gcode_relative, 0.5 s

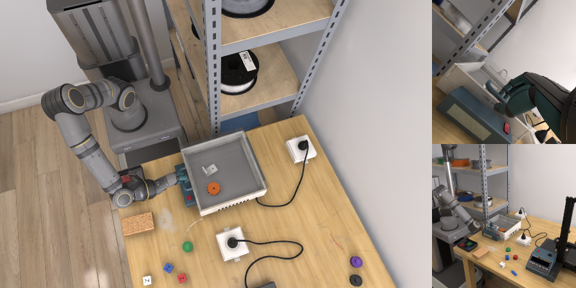R 400 128 837, -7 50 -86, 0 87 50, 14, tips 12 27 104, 17 54 105, 3 53 104. Camera 735 154 1821, -40 12 -91, 32 95 -1

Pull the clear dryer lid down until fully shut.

G91 G1 X2.5 Y-22.2 Z83.5 A0.0 B0.0 C0.0 S52.4
M100 (thumb) 0.8 -20.1 0.1
M100 (index) 0.8 17.5 0.5
M100 (middle) 0.0 17.4 0.3
